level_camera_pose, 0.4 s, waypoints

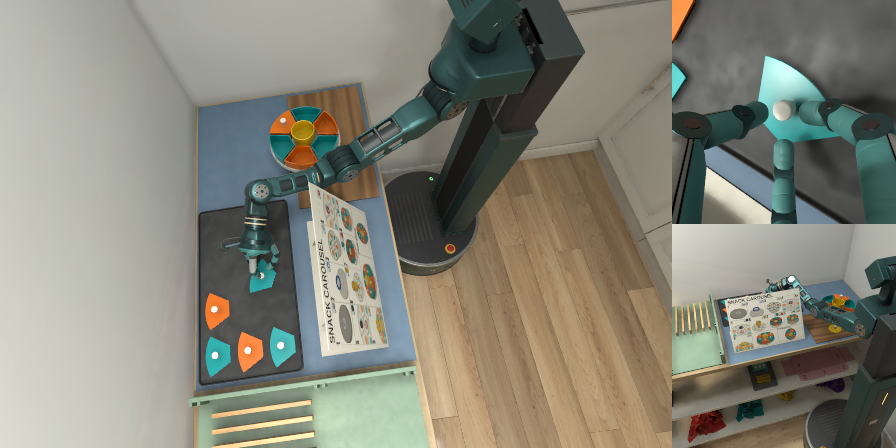R -294 1063 283, -8 88 -48, 9 48 87, 31, tips 0 -24 152, 20 12 153, -21 12 153. Base. Camera 1117, -6 93 37, 100 6 0
R426766321492588452509548587031t500500500i500500500m500500500 B500500500

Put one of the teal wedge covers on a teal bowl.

R426769319492588452509548587031
